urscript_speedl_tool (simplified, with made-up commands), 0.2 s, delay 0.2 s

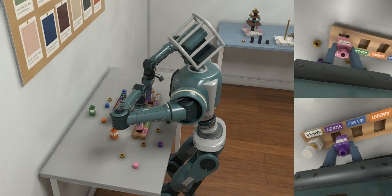R 9 1102 1774, 0 100 -1, -25 -1 -97, 33. L -46 1115 1501, -1 100 -1, 22 1 98, 34. Base. Camera 1208, 0 54 84, 100 0 0

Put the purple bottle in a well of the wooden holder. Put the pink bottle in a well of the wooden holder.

right: speedl(in_tool([0.003, -0.010, 0.025, 0.01, -0.01, -0.03]), a=5)
right: rq_move(255)
left: speedl(in_tool([0.000, 0.000, 0.000, 0.00, 0.00, 0.00]), a=5)
left: rq_move(255)
set_base([0.000, 0.000, 0.00])
